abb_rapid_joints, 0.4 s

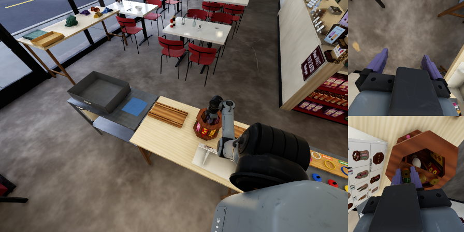R joints 0 18 80 71 -64 -87 -47, 168 -681 225, -1 0 -100, 52 -85 0, 25. L joints -27 15 -20 135 -4 -96 29, 277 169 336, 18 0 -98, 0 -100 0, 94. Torso joints 744. Base. Head -66 55. Camera 190 -66 1067, 24 -52 -82, -91 -41 0
T_ROB_R: MoveAbsJ [0.5,18.2,79.8,70.9,-64.5,-87.4,-47.1], vmax, fine, tool0;
T_ROB_R: g_MoveTo 25.1;
T_ROB_L: MoveAbsJ [-26.6,15.4,-19.9,135.2,-4.2,-95.5,29.2], vmax, fine, tool0;
T_ROB_L: g_MoveTo 94.0;
Set_torso [744.0];
Set_base [0.0,0.0,0.0];
Set_head [-65.9,54.9];

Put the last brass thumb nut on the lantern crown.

T_ROB_R: MoveAbsJ [-1.3,18.7,77.5,69.5,-62.4,-84.5,-47.1], vmax, fine, tool0;
T_ROB_R: g_MoveTo 0.0;
Set_base [0.1,0.0,0.0];
